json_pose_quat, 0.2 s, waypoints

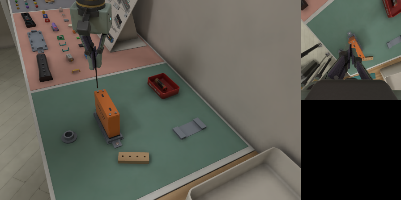R 645 60 208, 1 1 -100, 86 -51 0, 2. Base. Camera 499 -463 551, 40 63 -66, 88 -47 9
{"arm": {"position": [0.645, 0.060, 0.208], "rotation": [0.004, -0.870, -0.493, -0.006], "gripper": 0.002}, "base": [0.000, 0.000, 0.000]}

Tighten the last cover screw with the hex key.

{"arm": {"position": [0.642, 0.060, 0.208], "rotation": [0.005, -0.718, -0.696, -0.005], "gripper": 0.000}}
